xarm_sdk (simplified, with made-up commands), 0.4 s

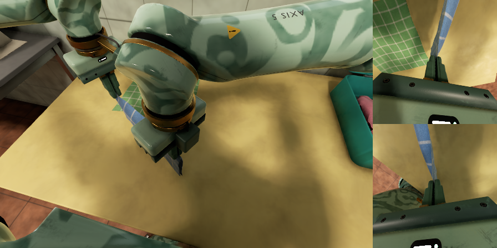R 324 79 938, 0 0 -100, 87 -49 0, 2. L 445 282 939, 0 0 -100, -87 50 0, 2. Base. Head 15 55. Camera 188 19 1244, 55 15 -82, 26 -97 0
right.set_servo_cartesian([324.3, 79.5, 937.9, -179.8, -0.1, 60.7])
right.set_gripper_position(18)
left.set_servo_cartesian([445.3, 281.7, 939.0, 179.9, 0.2, -119.9])
left.set_gripper_position(17)
base.move(0.0, 0.0, 0.0)
head.move(15.0, 55.0)

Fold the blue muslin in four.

right.set_servo_cartesian([320.2, 73.3, 936.9, -179.8, -0.1, 48.4])
right.set_gripper_position(11)
left.set_servo_cartesian([481.2, 244.3, 938.7, 179.8, 0.3, -132.7])
left.set_gripper_position(9)
base.move(0.0, 0.1, 0.0)
head.move(14.9, 54.9)
